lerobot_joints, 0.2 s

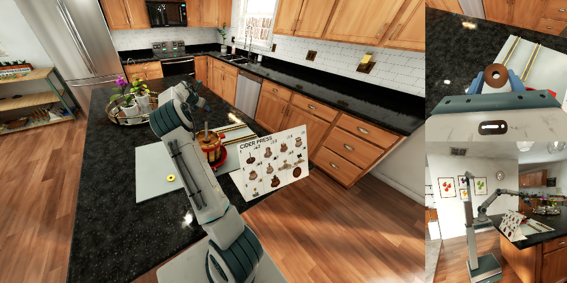R joints -9 47 -41 67 -8 44 57, 734 -273 276, 29 -64 -71, -91 -40 -1, 53. Torso joints 613. Base. Head -31 41. Camera -4 106 718, 65 -39 -66, -51 -86 0
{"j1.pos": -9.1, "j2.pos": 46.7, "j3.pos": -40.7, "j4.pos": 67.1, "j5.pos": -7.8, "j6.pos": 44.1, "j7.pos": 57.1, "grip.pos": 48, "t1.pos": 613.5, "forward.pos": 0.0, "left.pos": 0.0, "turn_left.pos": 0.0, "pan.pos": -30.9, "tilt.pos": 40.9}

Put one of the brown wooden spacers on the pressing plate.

{"j1.pos": -13.0, "j2.pos": 39.3, "j3.pos": -43.0, "j4.pos": 72.4, "j5.pos": -10.2, "j6.pos": 46.2, "j7.pos": 55.8, "grip.pos": 39, "t1.pos": 613.5, "forward.pos": 0.0, "left.pos": 0.0, "turn_left.pos": 0.0, "pan.pos": -30.8, "tilt.pos": 40.9}
